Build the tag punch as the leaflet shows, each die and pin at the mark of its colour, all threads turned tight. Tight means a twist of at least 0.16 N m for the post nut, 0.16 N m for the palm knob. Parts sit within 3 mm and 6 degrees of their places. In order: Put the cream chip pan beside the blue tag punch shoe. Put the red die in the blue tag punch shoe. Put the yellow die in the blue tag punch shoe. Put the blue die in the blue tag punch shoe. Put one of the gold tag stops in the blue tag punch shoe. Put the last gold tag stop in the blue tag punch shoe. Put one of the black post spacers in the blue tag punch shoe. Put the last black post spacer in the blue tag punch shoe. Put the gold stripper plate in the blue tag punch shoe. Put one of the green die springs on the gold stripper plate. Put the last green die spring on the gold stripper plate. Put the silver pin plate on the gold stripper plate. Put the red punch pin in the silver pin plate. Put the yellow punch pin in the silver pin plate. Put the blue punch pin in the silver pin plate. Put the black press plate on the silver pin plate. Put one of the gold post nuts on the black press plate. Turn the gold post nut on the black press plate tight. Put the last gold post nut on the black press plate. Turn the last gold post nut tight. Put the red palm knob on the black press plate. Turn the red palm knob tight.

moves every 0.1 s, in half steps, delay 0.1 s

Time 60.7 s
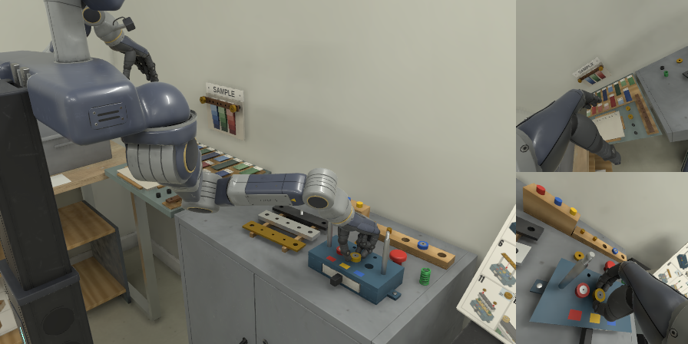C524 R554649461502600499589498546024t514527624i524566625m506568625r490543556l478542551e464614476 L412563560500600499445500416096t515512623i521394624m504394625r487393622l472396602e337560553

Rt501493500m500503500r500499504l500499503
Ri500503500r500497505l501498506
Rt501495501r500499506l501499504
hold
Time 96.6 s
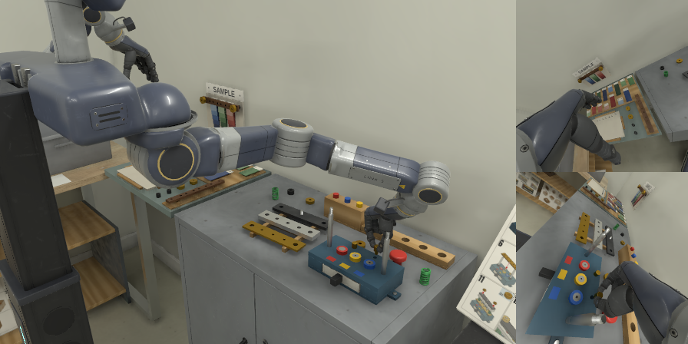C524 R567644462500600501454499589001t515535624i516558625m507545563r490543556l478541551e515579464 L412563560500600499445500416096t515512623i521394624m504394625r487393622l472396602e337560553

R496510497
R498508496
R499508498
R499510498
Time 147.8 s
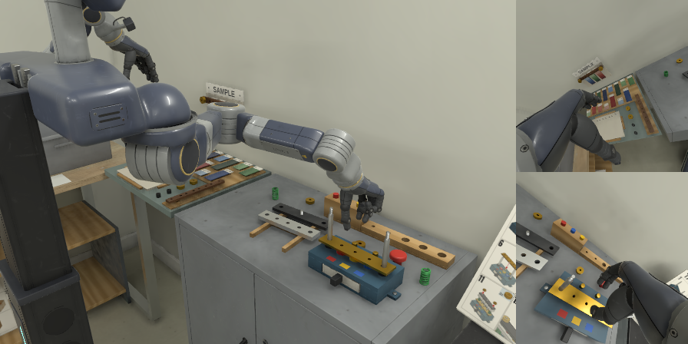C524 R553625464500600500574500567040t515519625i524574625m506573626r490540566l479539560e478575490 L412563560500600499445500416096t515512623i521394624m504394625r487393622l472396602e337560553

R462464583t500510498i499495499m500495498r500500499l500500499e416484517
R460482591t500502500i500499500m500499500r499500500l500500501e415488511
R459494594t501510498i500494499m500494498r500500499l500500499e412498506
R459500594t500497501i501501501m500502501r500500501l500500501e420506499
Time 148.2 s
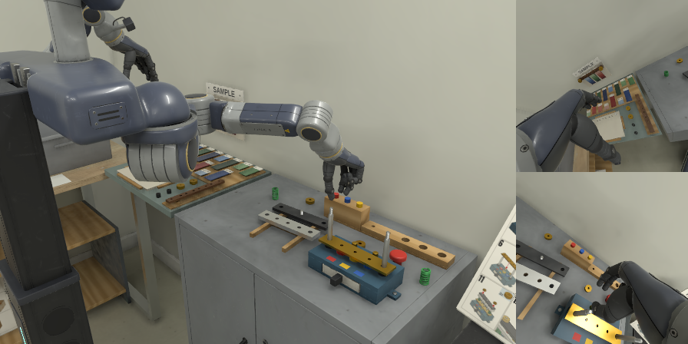C524 R545618483500600500574500567031t515525624i523571625m506570625r490540566l479539560e461570493 L412564560500600499445499416096t515512623i521394624m504394625r487393622l472396602e337560553

R460500591i500501500e427504495
R458500592e433504493
R459498594m500501500e441504491
R459500594e451508489
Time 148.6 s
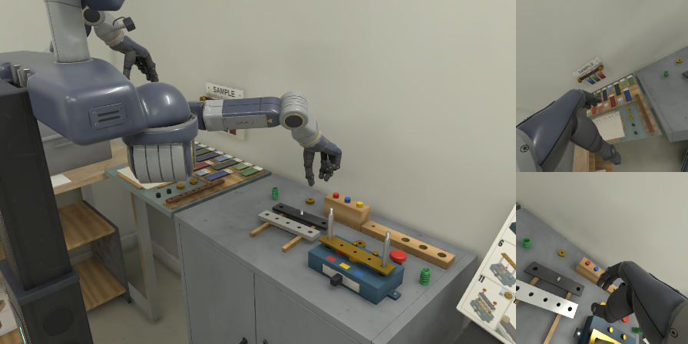C524 R536618505500600500574501567034t515523625i524571625m506571626r490540566l479539560e444571493 L412564560500600499445500416096t515512623i521394624m504394625r487393622l472396602e337560554

R458500592e463508490
R458498592e470508491
R459498594e476504492
R459500594e484502495
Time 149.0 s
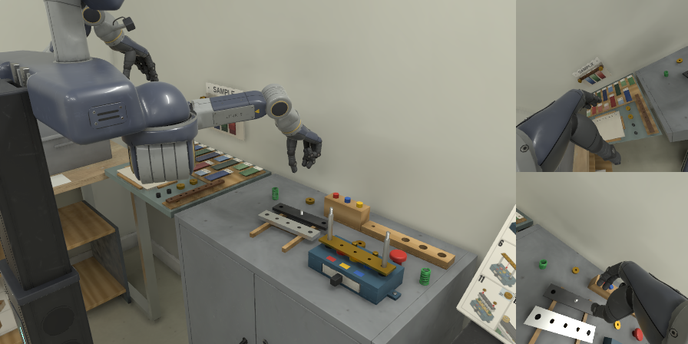C524 R526617527500600499574501567034t515522625i524571625m506571625r490540567l479539560e435573490 L412563560500600499445500416096t515512623i521394624m504394625r487393622l472396602e337560554

R460500591
R460500591
R460510591
R462528586e512516501
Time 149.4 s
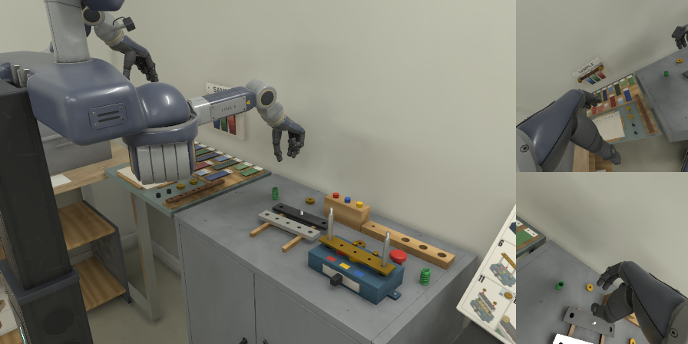C524 R517618548500600499574501567034t515522625i524571625m506571625r490540567l479539560e433574490 L412563560500600499445500416096t515512623i521394624m504394625r487393622l472396602e338560554

R465548575e520522503
R477570551e517536498
R488588524e515546494
R497588506e511546492
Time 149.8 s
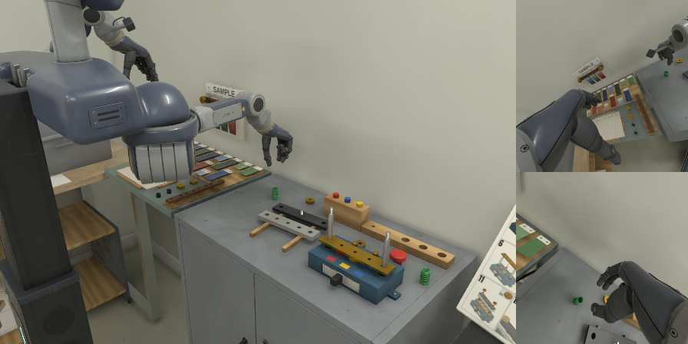C524 R511631563500600499574501567034t515522625i524571625m506571625r490540567l479539560e437580490 L412564560500600499445500416096t515512623i521394624m504394625r487393622l472396602e337560554

R499574498e509538491
R500554496502500499500e508528494
R500534496
R500516496
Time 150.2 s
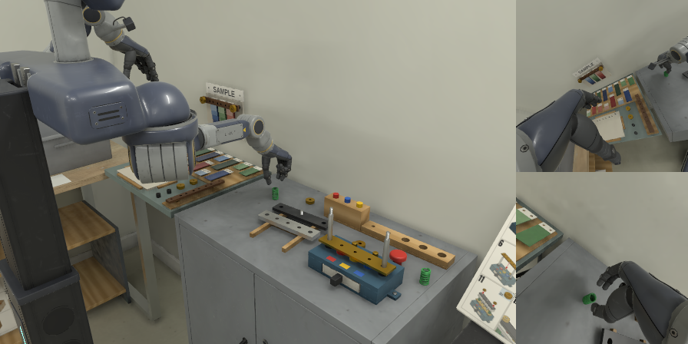C524 R511645564500600500574500567034t515522625i524571625m506571625r490540567l479539560e439588488 L412563560500600499445500416096t515512623i521394624m504394625r487393622l472396602e337559554

hold
hold
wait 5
R501506497
R501514497
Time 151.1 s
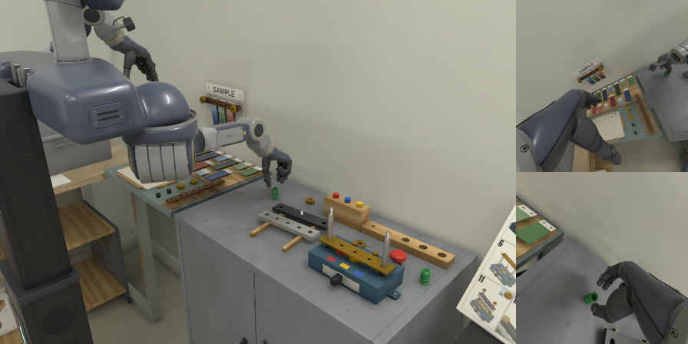C524 R511647564500600500574500567034t515522625i524571625m506571625r490540567l479539560e439589488 L412563560500600499445500416096t515512623i521394624m504394625r487393622l472396602e337559554

R500520496
R500524496
R500522496
R501518497
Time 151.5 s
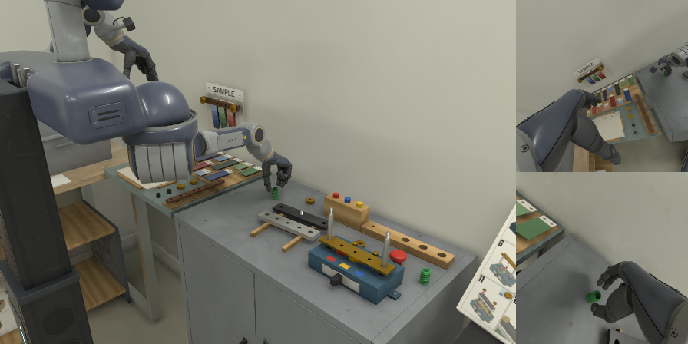C524 R511652564500600500574500567034t515522625i524571625m506571625r490540567l479539560e440592487 L412563560500600499445500416096t515512623i521394624m504394625r487393622l472396602e337559554

R499512498
R498506496
hold
hold
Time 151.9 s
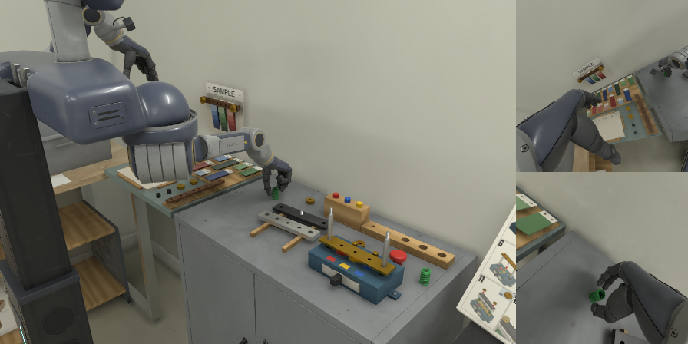C524 R511655564500600500574500567034t515522625i524571625m506571625r490540567l479539560e441593487 L412563560500600499445500416096t515512623i521394624m504394625r487393622l472396602e337559554

R501498497t500505500i500497500m500496500
Rt500506500i500496500m500495500
Rt500506500i500496500m500495500
Rt500505500i500496500m500495500
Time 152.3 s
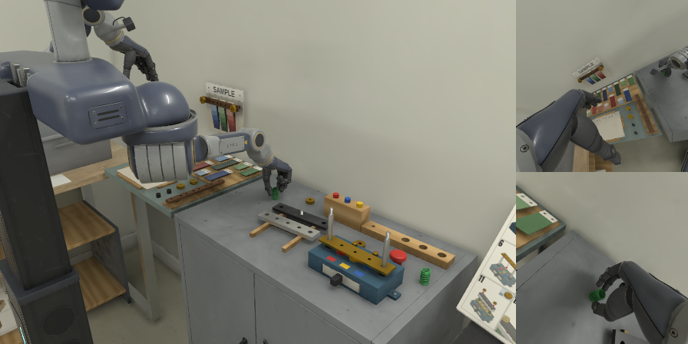C524 R511655564500600500574500567026t515527625i524568625m506567625r490540567l479539560e441593487 L412563560500600499445500416096t515512623i521394624m504394625r487393622l472396602e337559554

Rt500505500i500496500m500495500
Rt500505500i500496500m500495500
Rt500505500i500496500m500495500
Rt500500499i500496500m500499500
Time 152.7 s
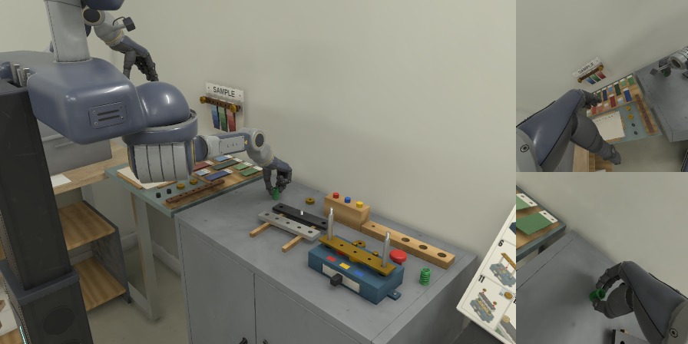C524 R511655564500600500574500567017t515531625i524564625m506563626r490540567l479539560e441593487 L412563560500600499445500416096t515512623i521394624m504394625r487393622l472396602e337559554

Rt500502499i500499500m500499499
Rt500508497i500498499m500497498r500500499l500500499
Rt501514497i499497499m500494498r500500497l501500497
Rt501512497m500495498
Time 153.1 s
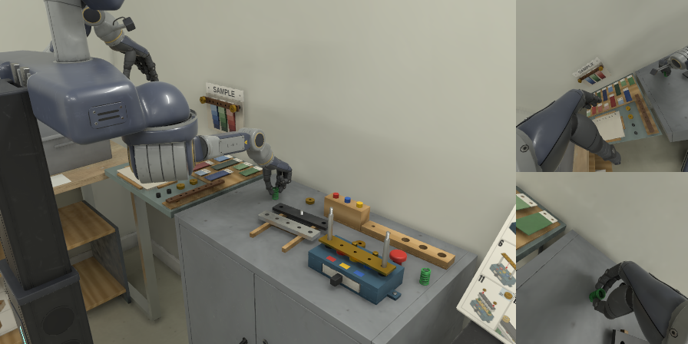C524 R511655564500600500574500567015t515532624i524563625m506562625r490540566l478539560e441593487 L412563560500600499445500416096t515512623i521394624m504394625r487393622l472396602e337559554

Rr500500497
Rt500509497i499495498m500494498r500500497l501500497
Rr500500497
Rr500500497
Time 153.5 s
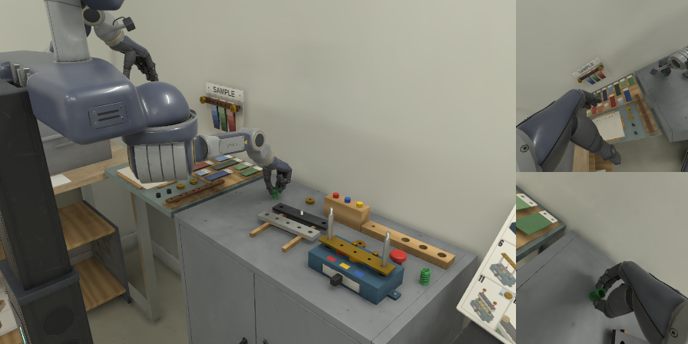C524 R511655564500600500574500567014t516533624i523563625m507562625r490540562l479539556e441593487 L412563560500600499445500416096t515512623i521394624m504394625r487393622l472396602e337559554

Rr500500497l500500498
R500496496
R502484487t500510497r500501497l500500498
R506468477
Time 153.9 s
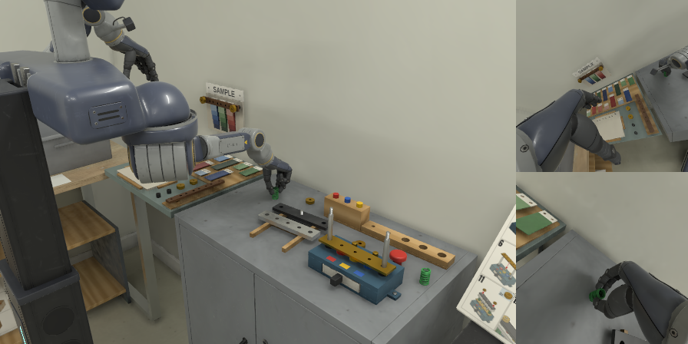C524 R511655563500600500574500567014t516533624i523563625m507561625r490540559l479539554e441593487 L412563560500600499445499416096t515512623i521394624m504394625r487393622l472396602e337559554

R513458457e477476503
R522456434r499501499l500501499
R525458419
R528460413t500511497r499501499
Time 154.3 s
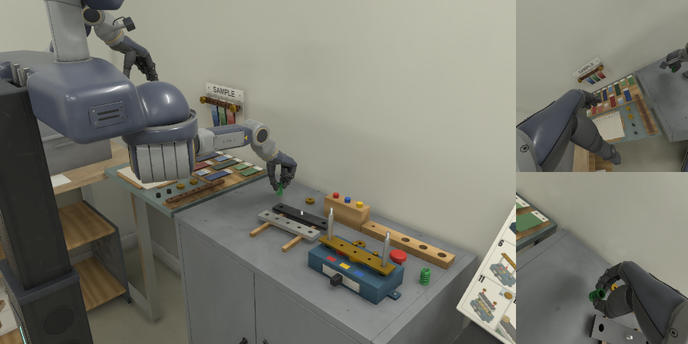C524 R514646552500600500574500567014t516533624i523563625m507561625r490541557l479540552e435589487 L412563560500600499445499416096t515512623i521394624m504394625r487393622l472396602e337559554

R529460410t501513496i499494499m499493497r500501499l500501499e488482502
R531460409t501514496e494478506
R529460410r500502499l500501499
R530460412
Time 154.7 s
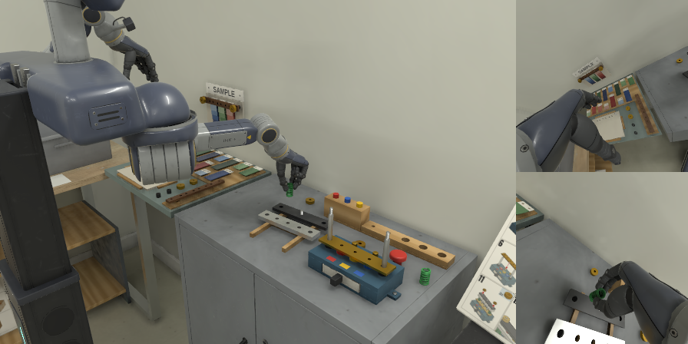C524 R521637533500600500574500567013t516534624i523563625m506561625r490542556l478541551e431586487 L412564560500600499445499416096t515512623i521394624m504394625r487393622l472396602e338560554

R532460411i499493498
R531460409t500511497i499494498m500494497e524480512
R529462410t500509497i499495498e530476514
R529462410m500495498e537480514
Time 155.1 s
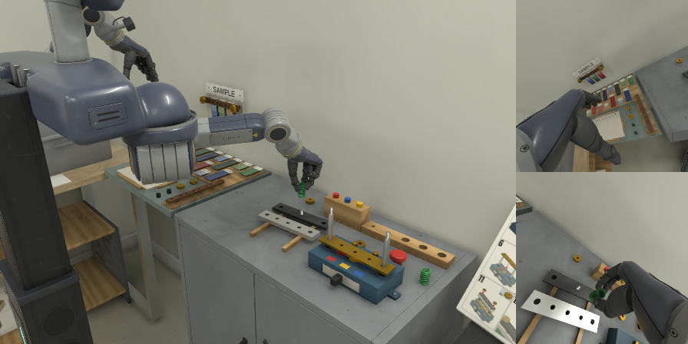C524 R528628513500600500574500567013t516534624i523562625m506561625r490543556l478541551e434583488 L412563560500600499445499416096t515512623i521394624m504394625r487393622l472396602e338560554

R531460409e544482515
R529460410t499510497i500496499e555478514
R529462410
R530464412
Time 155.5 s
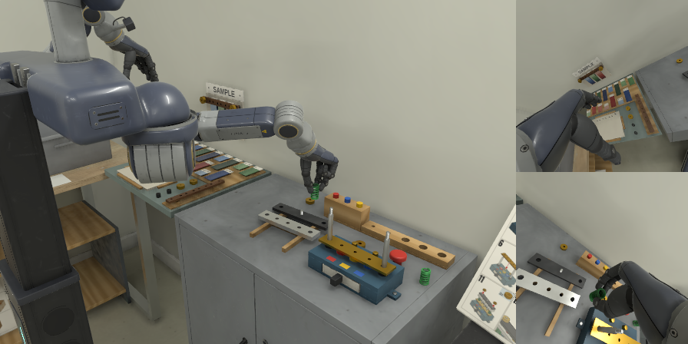C524 R535620494500600500574500567014t516533624i524562625m506561625r490543556l478541551e443578492 L412563560500600499445500416096t515512623i521394624m504394625r487393622l472396602e337560554

R528470420
R523478432e563480503
R514492450
R508500469
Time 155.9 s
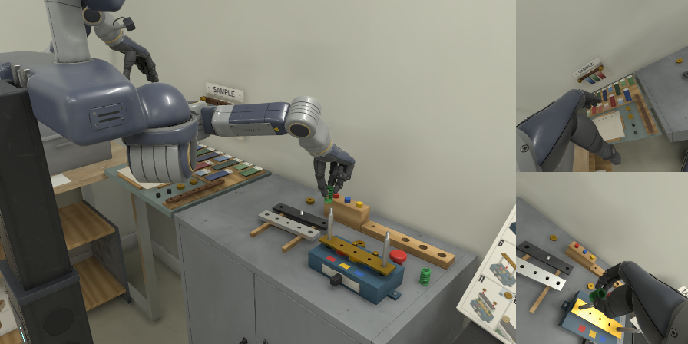C524 R540614477500600500574500567014t515533624i524562625m506561625r490543556l478541551e457574493 L412564560500600499445500416096t515512623i521394624m504394625r487393622l472396602e337560554

R505502484
hold
hold
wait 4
R499504494
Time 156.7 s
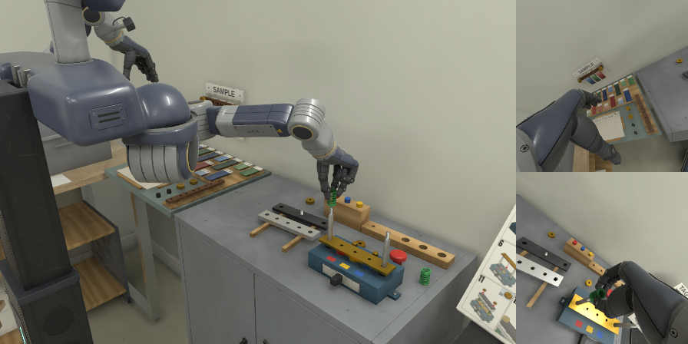C524 R541615475500600500574500567014t515533624i524562625m506561625r490543556l478541551e460574493 L412563560500600499445500416096t515512623i521394624m504394625r487393622l472396602e337560554

R499510494
R499516494
R500520496
R501522497t501509498i499496499
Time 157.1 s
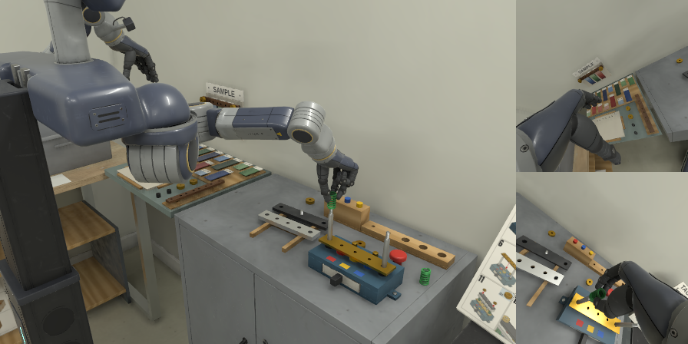C524 R541616474500600500574500567014t515533624i524562625m506561625r490543556l478541551e460576493 L412563560500600499445500416096t515512623i521394624m504394625r487393622l472396602e337560554

R501524497
R500534496
R499544498e495518496
R499548498e495516496
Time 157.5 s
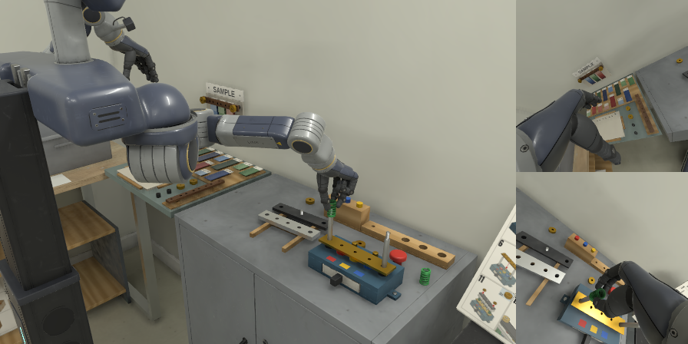C524 R541623474500600500574500567014t516533625i524562625m506561625r490543556l478541551e460579493 L412563560500600499445500416096t515512623i521394624m504394625r487393622l472396602e337560554

R500546496
R500546496
R499544498
R499532498
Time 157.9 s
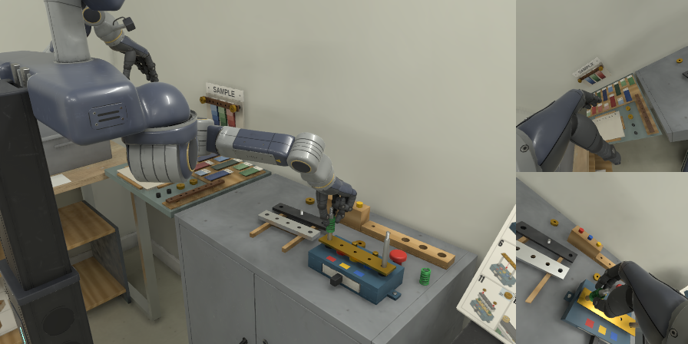C524 R541634474500600500574500567014t516533625i524562625m506561625r490543556l478541551e459584492 L412564560500600499445500416096t515512623i521394624m504394625r487393622l472396602e337560553

R501518497
R501508497
hold
R498502496
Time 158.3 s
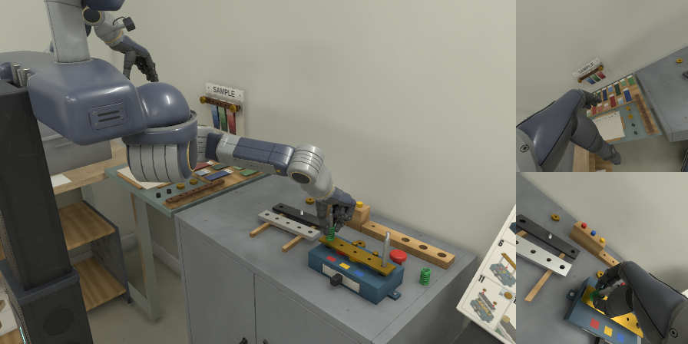C524 R541639474500600500574500567014t516533625i524562625m506561625r490543556l478541551e458587491 L412563560500600499445500416096t515512623i521394624m504394625r487393622l472396602e337560553

hold
Rt499510497i499495498
Rt499511496i499494498m500494497
Rt499509497i499495498m500495498
Rt500503500i500499500m500498500
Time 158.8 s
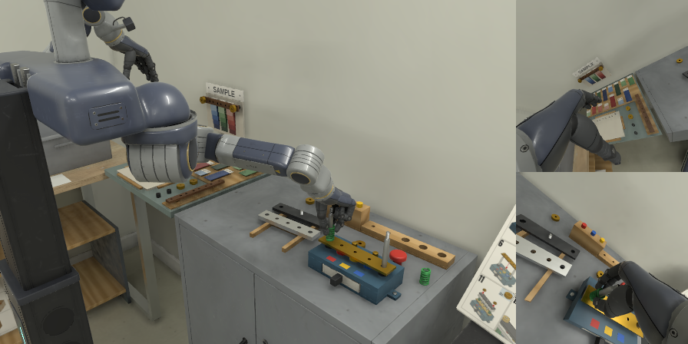C524 R541639474500600500574500567013t515533624i524562625m506561625r490543556l478541551e458587491 L412564560500600499445500416096t515512623i521394624m504394625r487393622l472396602e337560554

Rt500499500i500501500m500501500
Rt501498500i500503500m500502500
Rt501497500i500504500m500504500
Rt500496500i500505500m500505500
Rt500493500i500506501m500506500r500498504l500499504
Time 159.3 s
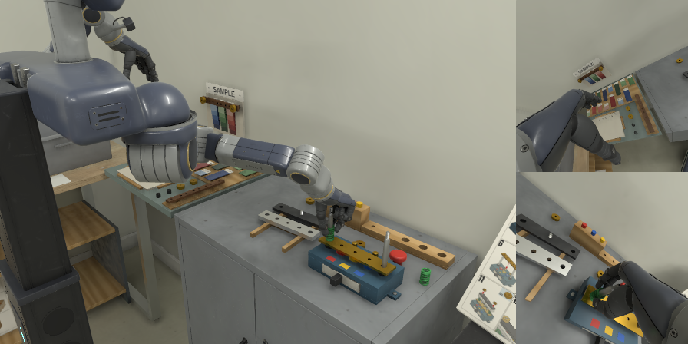C524 R541639474500600500574500567018t516531625i524565625m506563625r490543556l478541551e458587491 L412563560500600499445500416096t515512623i521394624m504394625r487393622l472396602e337560554

Rt499495500i500502501m500504500r500499503l500499503
Rr500498507l501498506
Rr500500504l500500503
Rr500500504l500500503
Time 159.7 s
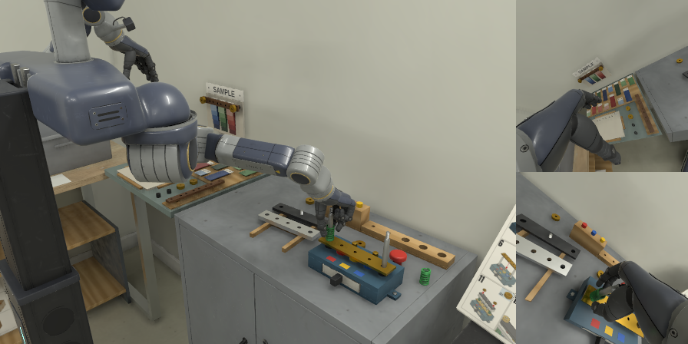C524 R541639474500600500574500567029t515525625i524569626m506569625r490542560l478540554e458587491 L412563560500600499445500416096t515512623i521394624m504394625r487393622l472396602e337560553

Rr500500502l500500502
Rr500500502
hold
Rr500500502l501500501
R501496497r500499501
R501478497r500499501e506482503
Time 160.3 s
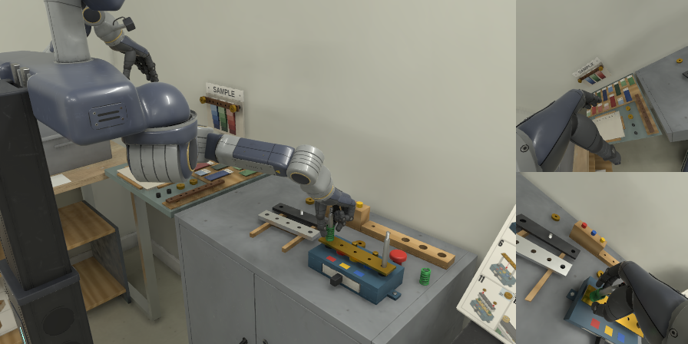C524 R541639474500600500574500567029t515525625i524568626m506569625r490541565l478540558e458587491 L412563560500600499445500416096t515512623i521394624m504394625r487393622l472396602e337560553

R506460494t500497500i500503500m501502500l500499501
R533462480
R565476468
R585490460501498502500m500501500e601490485
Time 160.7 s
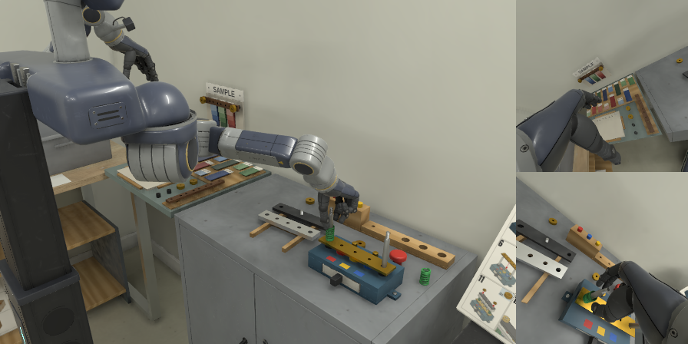C524 R543633474500600500574500567031t515524625i524570626m506570625r490540566l479539559e463584491 L412563560500600499445500416096t515512623i521394624m504394625r487393622l472396602e337560553

R592498456e603490477
R592500456e598498467
R588502456e589496462
R588504456e585498455
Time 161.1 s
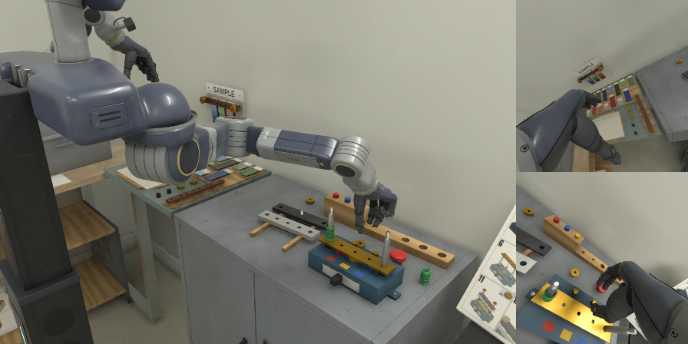C524 R564632464499600500573501568034t515522625i524571626m507571625r490540566l478539560e486582486 L412563560500600499445500416096t515512623i521394624m504394625r487393622l472396602e337560554

R589508458e581502448
R587522459e571502447
R580536462
R559550471
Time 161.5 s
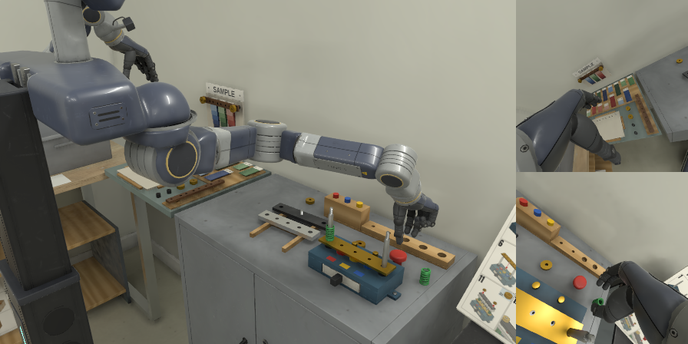C524 R584634455499600500573501568034t515522625i524571626m506571625r490540566l478539560e504582475 L412563560500600499445500416096t515512623i521394624m504394625r487393622l472396602e337560553

R535556481
R516546492
R504532498
R500516500
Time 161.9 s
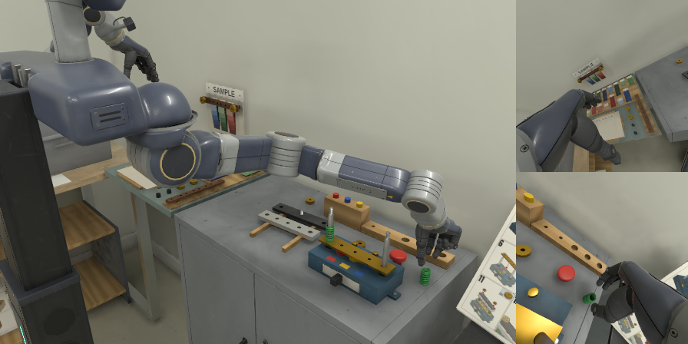C524 R593644451499600500573501568034t515522625i524571626m506571625r490540566l478539560e511587466 L412563560500600499445500416096t515512623i521394624m504394625r487393622l472396602e337560553

hold
hold
hold
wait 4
R499506498
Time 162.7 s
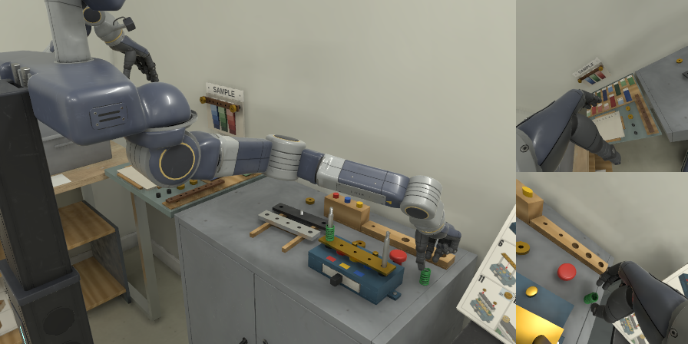C524 R594647451499600500573500568034t515522625i524571626m506571625r490540566l478539560e511588466 L412563560500600499445500416096t515512623i521394624m504394625r487393622l472396602e337560553

R498514496
R498522496e499504498
R499524498499500498500
R499522498
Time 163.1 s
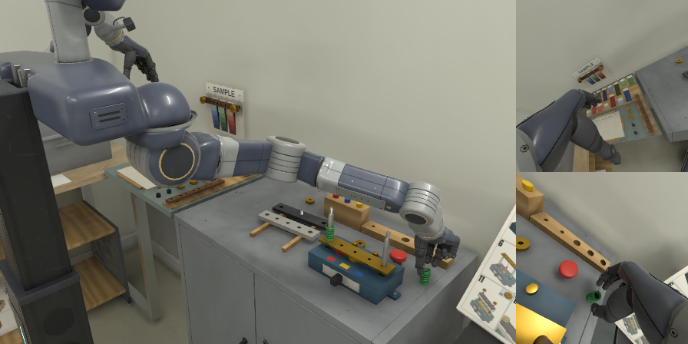C524 R594651451500600500573500568034t515522625i524571626m506571625r490540566l478539560e511589465 L412563560500600499445500416096t515512623i521394624m504394625r487393622l472396602e337560553

R497520499
R499512498
R499506498
hold
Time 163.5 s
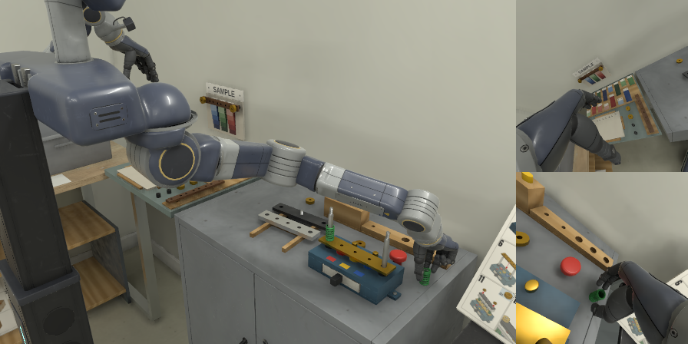C524 R594655451500600500573500568034t515522625i524571626m506571625r490540566l478539560e510591465 L412563560500600499445500416096t515512623i521394624m504394625r487393622l472396602e337560553

hold
Rt500505500i500494500m500496500
Rt500506500i500493500m500495500
Rt500506500i500493500m500495500
Rt500505500i500493500m500495500
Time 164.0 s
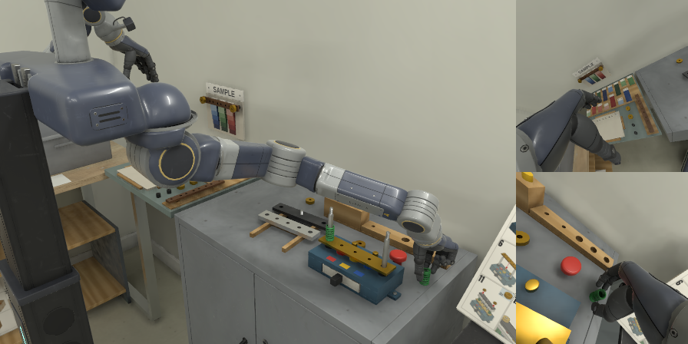C524 R594655451500600500573500568030t515524625i524569626m506570625r490540566l478539560e510591465 L412563560500600499445500416096t515512623i521394624m504394625r487393622l472396602e337560553

Rt500505500i500493500m500495500
Rt500505500i500493500m500495500
Rt500505500i499492499m500495500
Rt500502499i499497499m500499500
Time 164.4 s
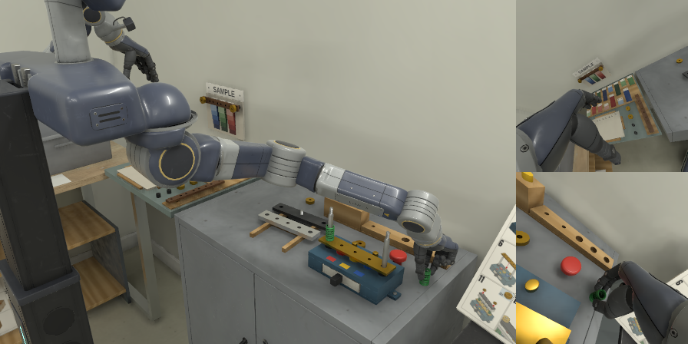C524 R594655451500600500573500568016t515530625i524560626m506563625r490540566l478539560e510591465 L412563560500600499445500416096t515512623i521394624m504394625r487393622l472396602e337560553

Rt501508497i499496498m500498498r500500499l501501499
Rt501514495i499494497m499496497r500500497l501500497
Rt502517495i498492497m499494497
Rt502515496r500500497l501500497
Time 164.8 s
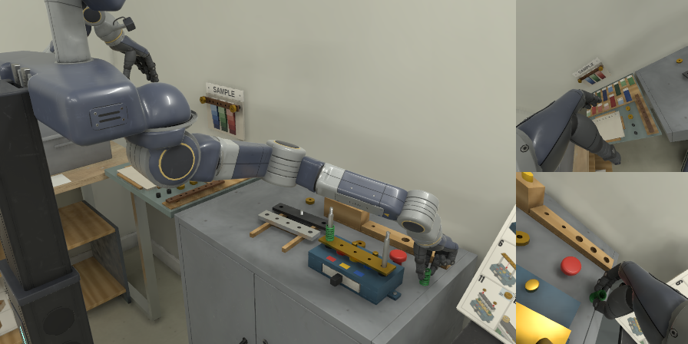C524 R594655451500600500573500568014t515532624i524558626m506562625r490540565l479539559e510591465 L412563560500600499445500416096t515512623i521394624m504394625r487393622l472396602e337560553

Rm500493498r500500497l501500497
hold
Rr500500497l500500498
R499496498r500500497l500500498
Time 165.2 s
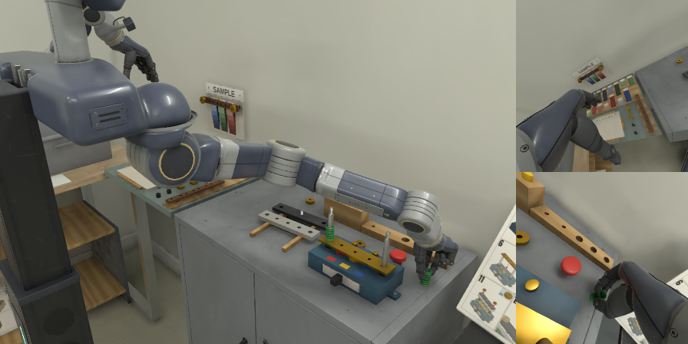C524 R594655451500600500573500568013t515532624i524558626m506562625r490540561l479539555e510591465 L412563560500600499445500416096t515512623i521394624m504394625r487393622l472396602e337560553

R499480498
R499460498r500501498l500501498
R497440499e505472509
R496424497e504462512
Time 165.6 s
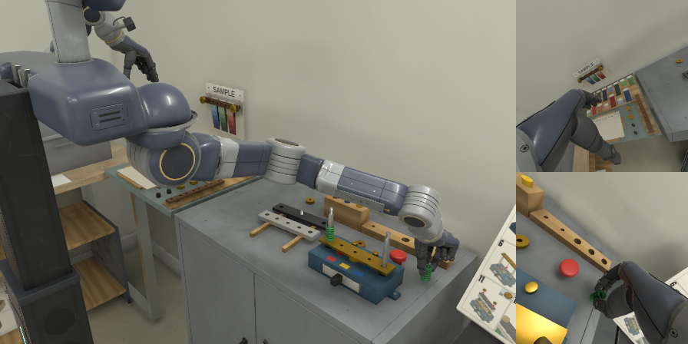C524 R594651451500600500573500568013t515532624i524558626m506562625r490540558l479539553e510589465 L412563560500600499445500416096t515512623i521394624m504394625r487393622l472396602e337560553

R492414497r499501499l500501499e501458515
R482410496e496460518
R464414492e486462525
R447422490r500501499l500501499
